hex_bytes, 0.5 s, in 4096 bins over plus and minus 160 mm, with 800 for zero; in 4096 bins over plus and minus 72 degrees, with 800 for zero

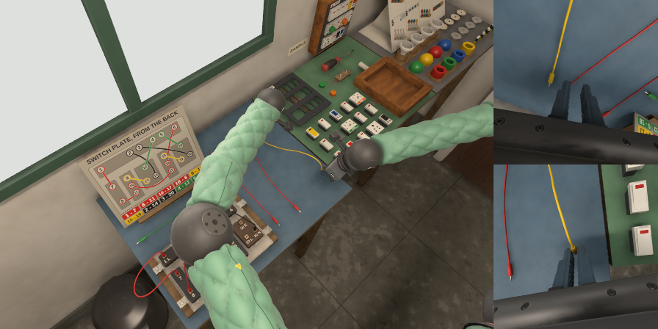R 277 971 565, -29 91 28, 69 0 72, 7. L 44 967 693, -19 98 10, -48 -1 -88, 17. Base. Camera 1028, 2 86 52, 100 -2 0

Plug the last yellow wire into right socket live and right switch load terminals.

70E8CC842817A007D7FF983364481A82E743875D83800800800
